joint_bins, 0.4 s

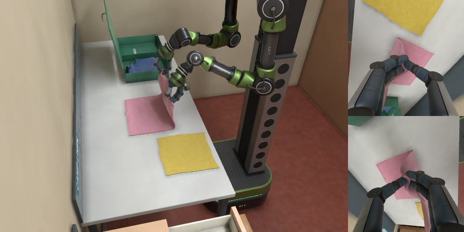R joints -21 -13 124 -28 -67 -142, 464 -138 991, 22 0 -98, -94 27 -21, 0, tips 0 -5 141, 12 8 144, -12 9 144. L joints -24 -11 123 -33 -71 -135, 466 127 992, 22 0 -98, 92 34 20, 0, tips 0 3 141, 12 -4 143, -12 -7 144. Torso joints 737. Base. Camera 757 1355 1953, -18 -74 -65, -97 23 1

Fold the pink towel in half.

135 140 111 137 130 118 0 128 128 128 128 128 128 128 128 128 135 143 110 136 128 121 0 128 128 128 128 128 128 128 128 128 128 128 128 128
